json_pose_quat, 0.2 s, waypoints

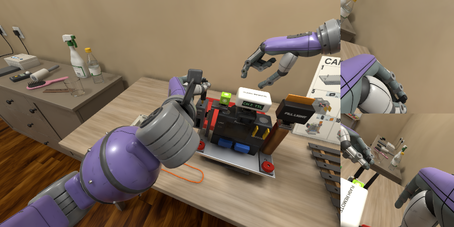R 553 -231 258, 18 25 -95, 55 78 31, 22, tips 15 21 124, 15 72 125, 6 43 74, -10 40 66. L 526 -87 256, 59 -78 -18, -79 -61 7, 3, tips 15 -38 125, 24 -56 125, 6 -56 126, -10 -42 56. Base. Head 0 40. Camera 189 0 438, 77 0 -64, 0 -100 0
{"right": {"position": [0.553, -0.231, 0.258], "rotation": [0.050, 0.299, 0.941, 0.147], "gripper": 0.022, "thumb": [0.015, 0.021, 0.124], "index": [0.015, 0.072, 0.125], "middle": [0.006, 0.043, 0.074], "ring": [-0.010, 0.040, 0.066]}, "left": {"position": [0.526, -0.087, 0.256], "rotation": [0.305, 0.701, -0.317, 0.562], "gripper": 0.003, "thumb": [0.015, -0.038, 0.125], "index": [0.024, -0.056, 0.125], "middle": [0.006, -0.056, 0.126], "ring": [-0.010, -0.042, 0.056]}, "base": [0.000, 0.000, 0.000], "head": [0.000, 0.698]}

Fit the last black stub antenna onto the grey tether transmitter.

{"right": {"position": [0.553, -0.231, 0.259], "index": [0.016, 0.073, 0.125]}, "left": {"position": [0.526, -0.086, 0.256], "rotation": [0.301, 0.701, -0.323, 0.561], "gripper": 0.000, "thumb": [0.016, -0.058, 0.116], "index": [0.022, -0.047, 0.121], "middle": [0.005, -0.044, 0.120]}}
